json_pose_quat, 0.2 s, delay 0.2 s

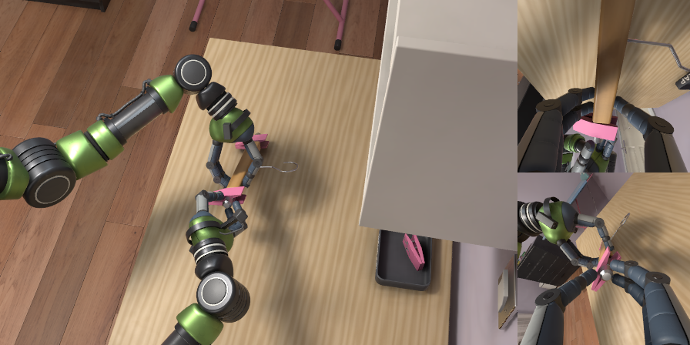R 608 -25 166, 71 54 -46, 23 -79 -57, 19, tips 0 -18 144, 12 17 146, -12 18 147. L 675 23 129, -33 -48 -81, 68 -72 15, 22, tips 0 20 145, 12 -18 146, -12 -19 146. Base. Camera 206 -619 1308, 36 44 -82, 76 -65 -1
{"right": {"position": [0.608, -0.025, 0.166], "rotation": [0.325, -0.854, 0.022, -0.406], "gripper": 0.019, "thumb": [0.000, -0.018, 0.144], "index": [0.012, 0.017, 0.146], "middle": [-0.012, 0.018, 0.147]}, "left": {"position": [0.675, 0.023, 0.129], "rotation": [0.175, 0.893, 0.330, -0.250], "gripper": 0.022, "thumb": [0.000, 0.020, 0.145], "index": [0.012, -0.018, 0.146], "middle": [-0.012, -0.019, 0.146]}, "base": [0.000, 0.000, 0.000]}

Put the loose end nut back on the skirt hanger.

{"right": {"position": [0.606, -0.026, 0.163], "rotation": [0.087, -0.756, -0.401, -0.511], "gripper": 0.021, "thumb": [0.000, -0.019, 0.145], "index": [0.012, 0.019, 0.147], "middle": [-0.012, 0.019, 0.147]}, "left": {"position": [0.675, 0.024, 0.129], "gripper": 0.007, "thumb": [0.000, 0.000, 0.136], "index": [0.012, 0.001, 0.137], "middle": [-0.012, -0.002, 0.139]}}
